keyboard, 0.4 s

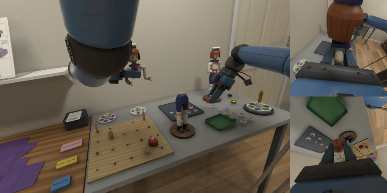R 292 287 602, -45 89 8, -19 -1 -98, 32. L -55 124 586, 87 27 42, 43 0 -90, 34. Base. Camera 1173, -4 37 93, 99 11 0

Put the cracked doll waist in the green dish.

R> d47 f61 w6 e11 l1 x9 L> x10
